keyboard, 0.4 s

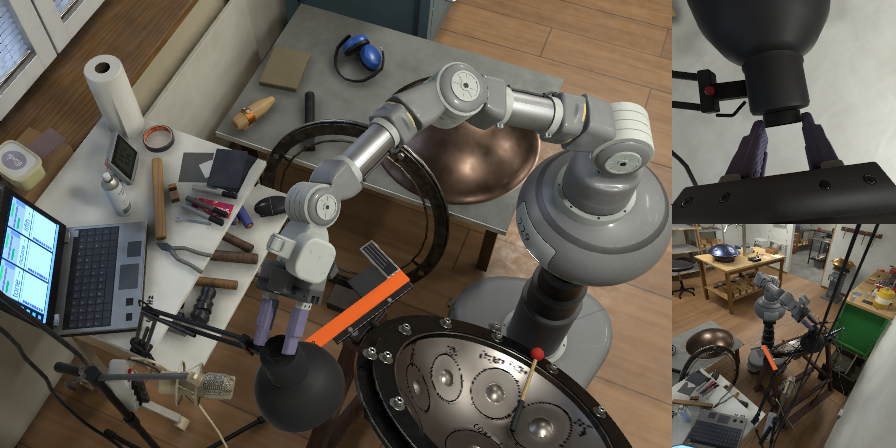R -127 1084 457, -27 45 -85, 89 -22 -40, 41. Camera 2384, -3 85 53, 100 3 0

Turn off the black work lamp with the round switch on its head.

> f1 w1 k2 q10 j2 z17
